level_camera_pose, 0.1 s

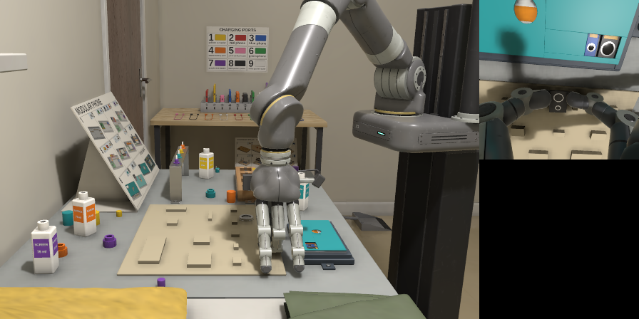R 77 397 932, 1 100 -1, 7 -1 -100, 20, tips 0 -23 158, 30 121 160, 0 20 160, -30 121 160. Camera 407, 0 23 97, 100 -2 0
R519599483501600499507499400020t500500500i500500500m500500500r500500500

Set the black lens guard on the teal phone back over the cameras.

R519598483501600499507499400015t500501500i500502499m500499500r500502499
